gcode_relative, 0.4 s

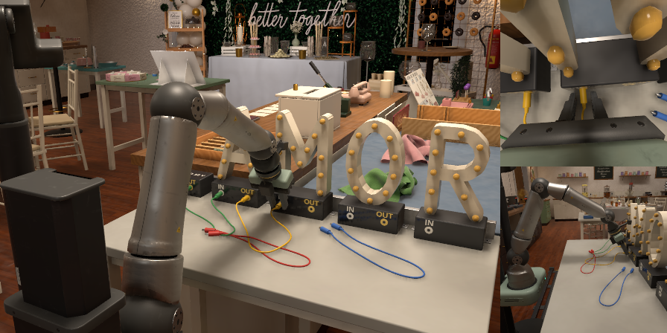R 634 29 839, 48 1 -88, 1 -100 0, 26. Base. Camera -549 -531 1353, 84 46 -30, 48 -88 -1

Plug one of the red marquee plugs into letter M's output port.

G91 G1 X-27.2 Y5.8 Z29.3 A0.0 B-0.1 C10.0 S26.3
